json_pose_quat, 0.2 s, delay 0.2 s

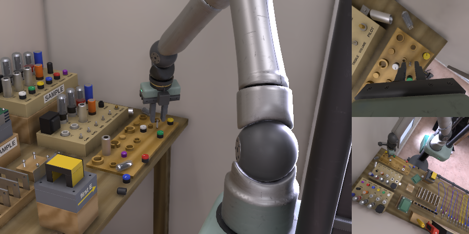R 425 -387 49, 13 -16 -98, -76 -64 0, 22. Camera -54 745 660, 31 -84 -44, -93 -36 3
{"arm": {"position": [0.425, -0.387, 0.049], "rotation": [0.043, 0.902, -0.419, 0.093], "gripper": 0.022}}

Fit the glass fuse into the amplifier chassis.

{"arm": {"position": [0.425, -0.387, 0.044], "rotation": [0.048, 0.900, -0.423, 0.093], "gripper": 0.000}}
